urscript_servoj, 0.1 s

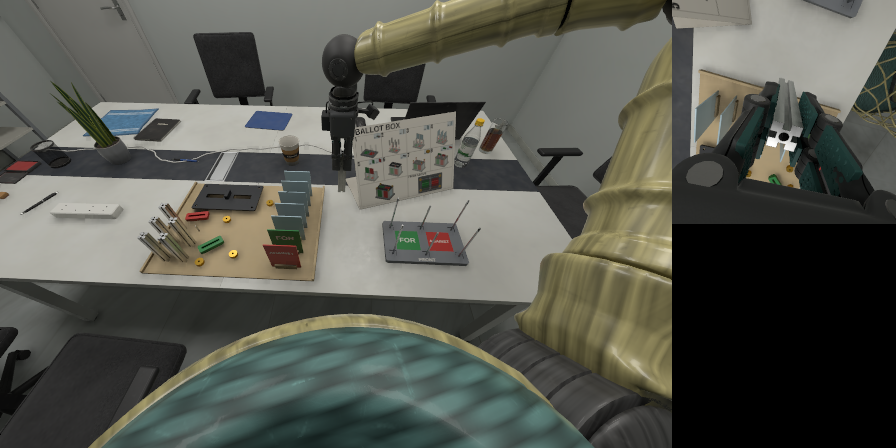R joints 135 42 49 117 -64 -71 -14, 644 -175 310, 0 0 -100, -95 30 0, 21. Torso joints 617. Base. Head -15 51. Camera 124 -20 709, 61 -16 -78, -26 -97 0
servoj([2.3549, 0.7295, 0.8605, 2.0344, -1.1097, -1.2368, -0.2428])
rq_move(207)
set_torso([0.617])
set_base([0.000, 0.000, 0.0000])
set_head([-0.2602, 0.8902])

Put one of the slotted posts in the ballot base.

servoj([2.3961, 0.8303, 0.8192, 2.0669, -1.1396, -1.2793, -0.2963])
rq_move(255)
set_base([0.000, 0.000, 0.0001])
set_head([-0.2586, 0.8895])
